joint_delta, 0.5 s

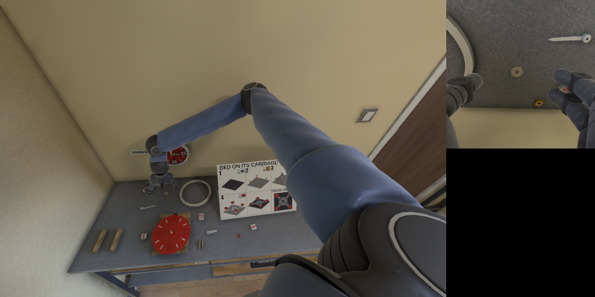R joints 89 25 -112 102 -59 -20 91, 783 -33 86, 28 8 -96, 27 95 16, 94, tips 0 -64 177, 15 54 178, -15 51 178. Torso joints 795. Base. Camera 132 -48 841, 67 -38 -64, -49 -87 0

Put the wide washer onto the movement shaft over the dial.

R494428498316420710421460t500521494i500479483m500480483 B500500500
